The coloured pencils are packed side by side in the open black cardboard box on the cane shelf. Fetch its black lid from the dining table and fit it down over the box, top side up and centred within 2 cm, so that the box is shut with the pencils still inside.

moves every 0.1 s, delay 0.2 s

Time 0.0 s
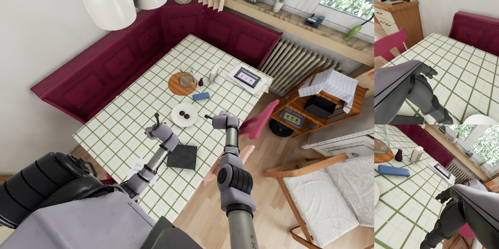C569 R554709339500600500559500580096t515488623i526605624m505606625r484606622l460602603e539621246 L451696322513582555592469525096t515512623i526395624m505394625r484394622l460398603e436652228 E537569

hold
R512496502502502497500t500503501i500497501m500496500r500496500l501497501 L505500505500505499500
R530490505504505492500t500507501i499493501m500493500r501493500l501495503 L513501513501513497500
R543485506506508489500t500510501i499490501m500490500r501490500l502493503 L519501518501518496500
R547482506508508488500t500511500i499490500m500489500r501490500l501494503 L520500517502519496500
R546484502509508487500t500511500i499490500m500489500r501489500l501495502 L518499512502519496500
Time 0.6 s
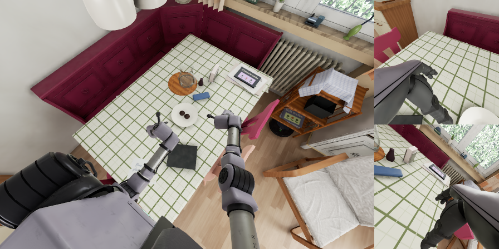C569 R565705340510599505564490576089t515495624i525598626m505600625r485599622l461597606e541620246 L456696327524581553593465510096t515512623i526395624m505394625r484394622l460398603e436653230 E537569

R546485499509508487500t500511500i499490500m500489500r501489500l501495502 L516498508502519496500
R546485498510507486500t500511500i499489500m500489500r501489500l502493502 L516496508503520497500
R545485496510506486500t500506500i500496500m500495500r500495500l502491502 L516495508504519497500
R544487491511506486500t500504500i500496500m500495500r500495500l502492501 L517496508505520498500
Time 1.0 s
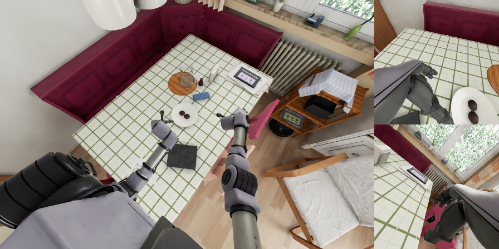C569 R585699341528595516568468566063t515508624i524585626m505586625r486586622l463590608e543621244 L464695331542578546591461483096t515512623i526395624m505394625r484394622l460398603e434653230 E537569

R542488488511505486500t500503500m500499500l501494500 L518496510505519498500
R538489486511503487500t501515498i499492499m500496499 L519496511505519499500
R535489484512501487500t500501500i500498500m500498500 L519495511506519499500
R532490480512499486500t500508500i500495500m500496500 L519495510507519500500
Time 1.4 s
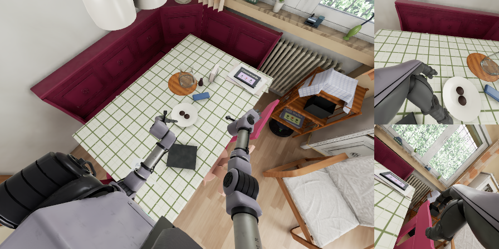C569 R604693338547584528564446555052t515515624i524580626m505582625r486581622l465581609e544625241 L472693335556574537581461456096t515512623i526395624m505394625r484394622l460398603e432653231 E537569

R527491479511497487500t499494501i500502500m500500501 L519495510507518500500
R521492478510494488500i500502500 L519494510507518501500
R516493478509492489500 L520494510508518501500
R508495479507491491500m500501500 L519494509509518501500
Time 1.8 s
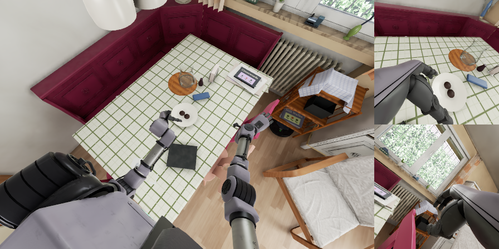C569 R616688330559568543550427547049t515516624i523579625m505580626r486581622l465581609e544632234 L481691339564571528566467432096t515512623i526395624m505394625r484394622l460398603e432653234 E537569

R502496480506490493500 L519494510509517501500
R496497481504488494500 L520493510509517502500
R492499482503487495500 L521494509509517503500
R487500483501486497500 L521493509510516503500
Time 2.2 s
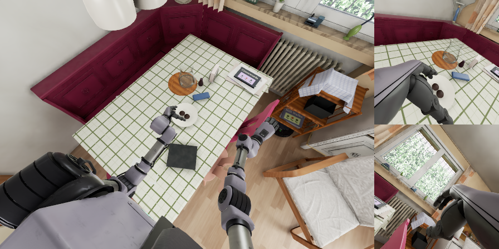C569 R618686322558558557534419548052t515514625i524580626m505581626r486581622l465581609e541640225 L489688342569570520546479414096t515512623i526395624m505394625r484394622l460398603e432654237 E537569

R483500484500485498500 L522493510511516503500
R479501485498486498500 L522494509511516503500
R475503486497485499500 L523494509511516504500
R472503487496485500500 L524493509511515504500
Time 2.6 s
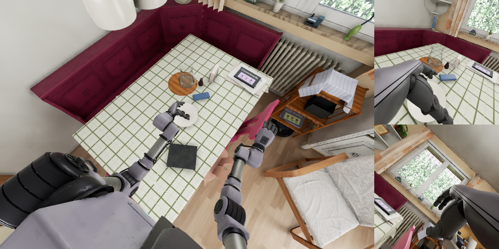C569 R611686316547557567521419554052t515514625i524580626m505581626r486581622l465581609e537646215 L499686346570570514525494403096t515512623i526395624m505394625r484394622l460398603e435654242 E537569

R470504488495485501500 L525494508511515505500
R467503489494485502500 L525494508511515505500
R464504489493485502500 L526494508512515506500
R463504490492485502500 L527495507511515506500
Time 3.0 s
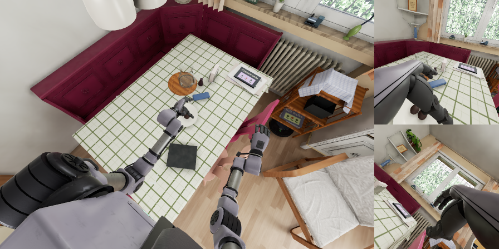C569 R598687311532563571510424564052t515514625i524580626m505581626r486581622l465581609e534650204 L509683350567573510503511401096t515512623i526395624m505394625r484394622l460398603e441654247 E537569

R463504491491484502500 L528496506510515507500
R463503492491484502500 L528496506510515507500
R464502492490484503500 L529496504510516507500
R467498494490485503500 L528497503510516508500
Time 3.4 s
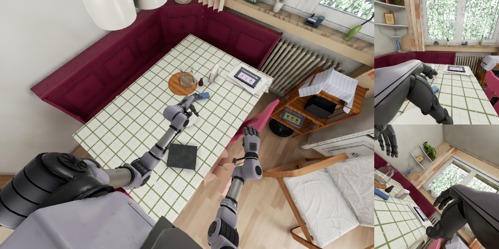C569 R582689307517573567497433574052t515514625i524580626m505581626r486581622l465581609e532652195 L521682352562578508479526406096t515512623i526395624m505394625r484394622l460398603e448653253 E537569

R471495494490485502500 L528496503510516507500
R475491496490484502500 L528496502509516507500
R479488497490484502500 L527497502508516507500
R485483497490484502500 L527496504509516507500
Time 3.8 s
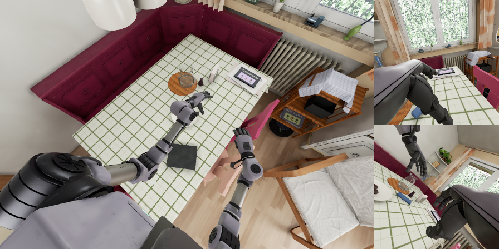C569 R569688304502582557482445581052t515514625i524580626m505581626r486581622l465581609e534653191 L532681353554584506455535418096t515512623i526395624m505394625r484394622l460398603e456651260 E537569

R488480497491484502500 L527495504509516507500
R492483494491484503500 L527495500509516506500
R495489490491484505500 L526495495508517505500
R498494490493488504500 L520496494506513503500
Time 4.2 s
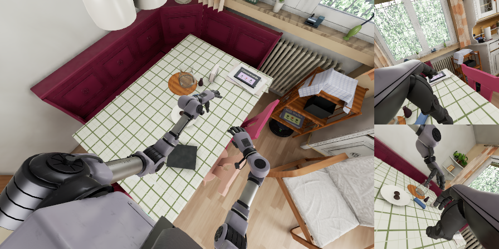C569 R563682302489589544465456582052t515514625i524580626m505581626r486581622l465581609e540652194 L543679354547588505434539436096t515512623i526395624m505394625r484394622l460398603e464647267 E537569

R500497495 L509498497503506501500
R499499499499498501500
hold
hold
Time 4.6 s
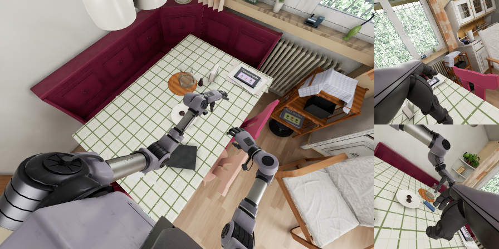C569 R562681299482591536458460581052t515514625i524580626m505581626r486581622l465581609e545650195 L549678353545589505426540447096t515512623i526395624m505394625r484394622l460398603e467645270 E537569

B499502498
B495507494
B489514487
B483521480
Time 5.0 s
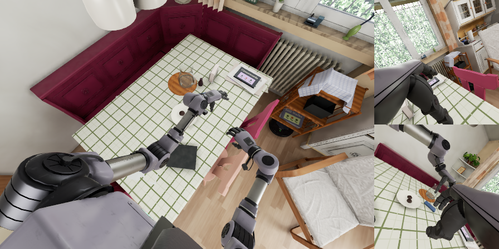C569 R562680299482591536458460581052t515514625i524580626m505581626r486581622l465581609e545650196 L549678353545589505426541446096t515512623i526395624m505394625r484394622l460398603e467645270 E537569

B477528474
B473534469
B469540463
B466545459
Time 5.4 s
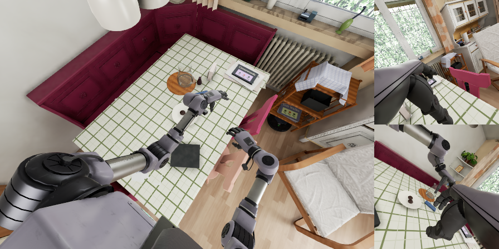C569 R562680299481591536458459581052t515514625i524580626m505581626r486581622l465581609e545650196 L549678353545589505426540446096t515512623i526395624m505394625r484394622l460398603e467645270 E537569

L500499500 B462551454
B460553452
B459555449
B457557447
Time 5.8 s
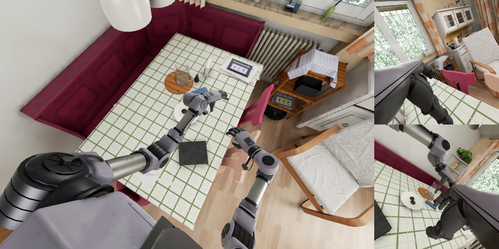C569 R562681299481591536458459581052t515514625i524580626m505581626r486581622l465581609e545650196 L548678353545589505426540446096t515512623i526395624m505394625r484394622l460398603e467645270 E537569

B456559446
B457558448
B458556449
B460554451
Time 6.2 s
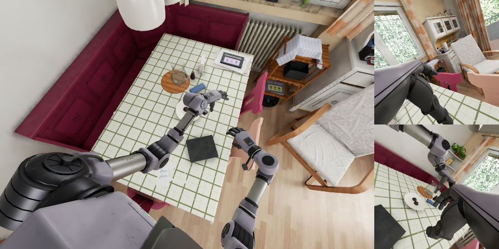C569 R562681299481591536458459581052t515514625i524580626m505581626r486581622l465581609e545650196 L548678352545589505426540446096t515512623i526395624m505394625r484394622l460398603e467645270 E537569

B462551453
R500500500 B465547457
B468542461
B472536467
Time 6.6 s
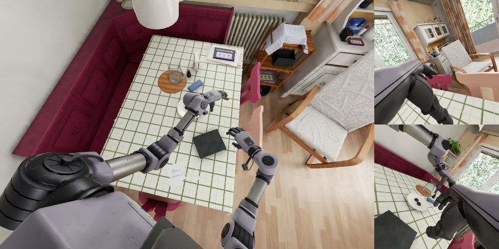C569 R562680299481591536458459581052t515514625i524580626m505581626r486581622l465581609e545650196 L548678353545589505426540446096t515512623i526395624m505394625r484394622l460398603e467645269 E537569

B477529473
B482522479
B487516485
B493509491
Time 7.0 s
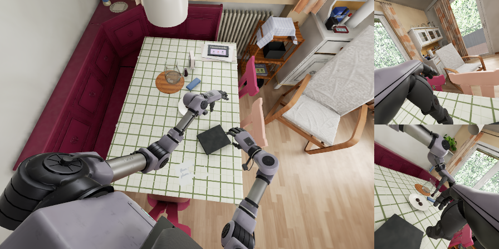C569 R562680299481591536458459581052t515514625i524580626m505581626r486581622l465581609e545650195 L548678353545589505426540446096t515512623i526395624m505394625r484394622l460398603e467645269 E537569

hold
hold
hold
hold
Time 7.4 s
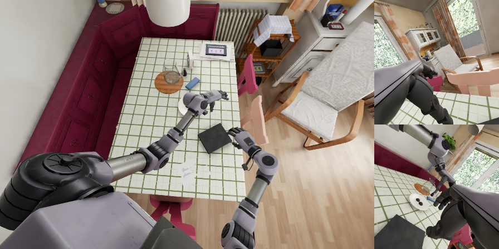C569 R562680299482591536458459581052t515514625i524580626m505581626r486581622l465581609e545650195 L549678353545589505426541446096t515512623i526395624m505394625r484394622l460398603e467645269 E537569

hold
hold
R500501500 L500501500
R500505500e500505500 L500505500e500505500
R500510500e500511500 L500510500e500511500
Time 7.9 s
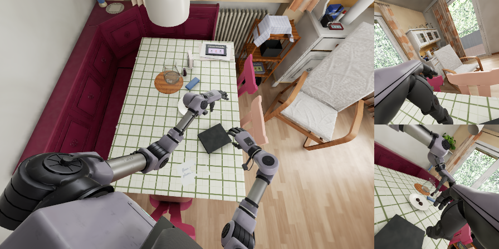C569 R562680299481591536458459581052t515514625i524580626m505581626r486581622l465581609e545650196 L548678353545589505426540446096t515512623i526395624m505394625r484394622l460398603e467645269 E537569

R500516500e500517500 L500516500e500517500
R500521500e500520500 L500521500e500520500
R500526500e499522500 L500526500e500522500
R500527500e499522500 L500527500e499522500
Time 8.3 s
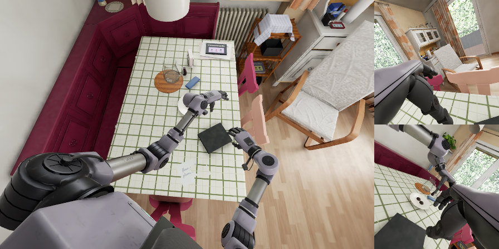C569 R562681299481591536458460581052t515514625i524580626m505581626r486581622l465581609e545652196 L548678353545589505426540446096t515512623i526395624m505394625r484394622l460398603e467646270 E537569

R500523500e500521500 L500523500e500521500
R500521500e500521500 L500521500e500521500
R500521500e500521500 L500521500e500521500
R500521500e500521500 L500520500e500521500
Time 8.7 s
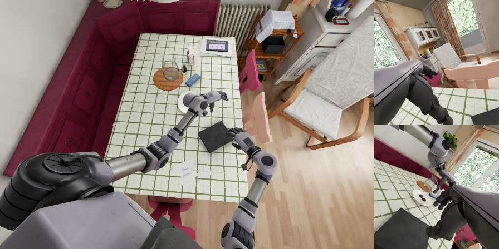C569 R562682299481591536458459581052t515514625i524580626m505581626r486581622l465581609e545652196 L548680353545589505426540446096t515512623i526395624m505394625r484394622l460398603e467646270 E537569

R500521500e500521500 L500521500e500521500
R500519500e500521500 L500520500e500521500
R500520500e500521500 L500520500e500521500
R500521500e500521500 L500521500e500521500
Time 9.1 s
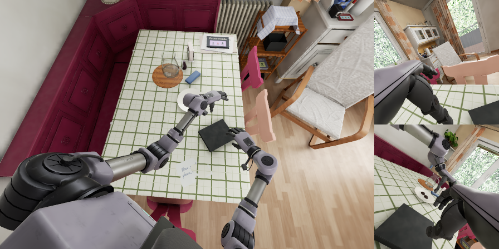C569 R562682299481591536458459581052t515514625i524580626m505581626r486581622l465581609e545652196 L548680353545589505426540446096t515512623i526395624m505394625r484394622l460398603e466646270 E537569

R500522500e500521500 L500521500e500521500
R500521500e500522500 L500521500e500522500
R500521500e500522500 L500521500e500522500
R500521500e500522500 L500522500e500522500
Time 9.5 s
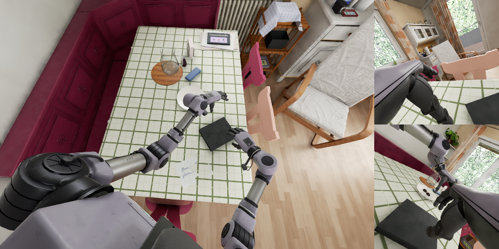C569 R562682299481591536458459581052t515514625i524580626m505581626r486581622l465581609e545652196 L548680353545589505426540446096t515512623i526395624m505394625r484394622l460398603e466646270 E537569

R500521500e500521500 L500521500e500521500
R500521500e500521500 L500521500e500521500
R500520500e500521500 L500519500e500521500
R500515500e500521500 L500515500e501521500
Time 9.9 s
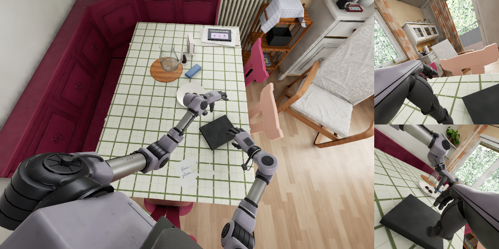C569 R562682299481591536458459581052t515514625i524580626m505581626r486581622l465581609e545652196 L548680353545589505426540446096t515512623i526395624m505394625r484394622l460398603e467646270 E537569

R500510500e500516500 L500510500e501516500
hold
hold
hold
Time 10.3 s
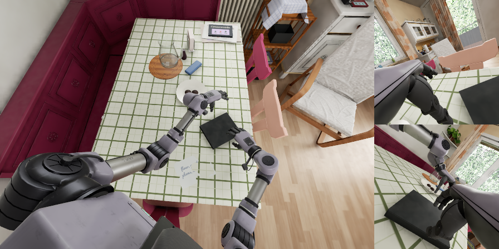C569 R562680299481591536458459581052t515514625i524580626m505581626r486581622l465581609e545650196 L548678353545589505426541446096t515512623i526395624m505394625r484394622l460398603e467645270 E537569

hold
hold
R499515502 L502515496
R499530503 L504529493
R498538503500499500500 L504537490
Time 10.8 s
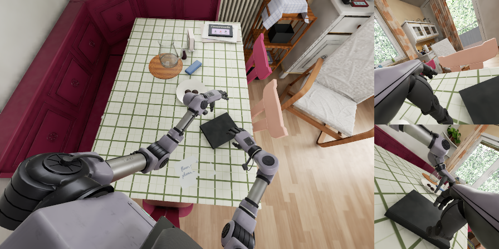C569 R562681299482591536458459581052t515514625i524580626m505581626r486581622l465581609e545650196 L548678353545589505426541446096t515512623i526395624m505394625r484394622l460398603e467645269 E537569

R498535504 L504532490500499500500
R497524507 L505523490
R495513509 L506513490
R494509510t500498500 L505506491
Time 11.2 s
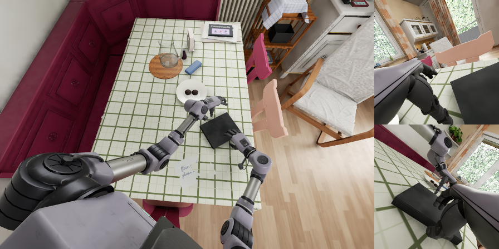C569 R561695301481591536457459581052t515514624i524580626m505581626r486581622l465581609e544650199 L550692349545589505426540446096t515512623i526395624m505394625r484394622l460398603e467645267 E537569

R492507510501500501500 L503506490
R494498504506500504500t499495501
R496489499511500506500t499495501 Lt504499501
R499482496514500507500 Lt505500501
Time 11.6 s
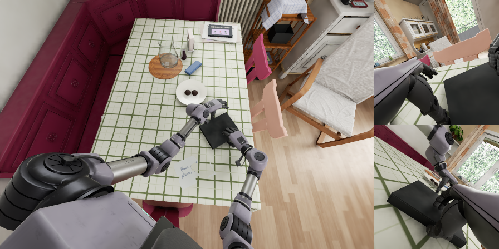C569 R560696305481591537457459580051t515515624i524580626m505581626r486581622l465581609e543649202 L552693346544589505426540446096t511513623i526395624m505394625r484394622l460398603e469646265 E537569

R501478497515500508500 L500505496t506500500
R501478498515500508500t500502500 Lt506501500
R499480499514500507500t500503500 L500504497t507502500
R498480500514500507500t501505500 Lt507502500
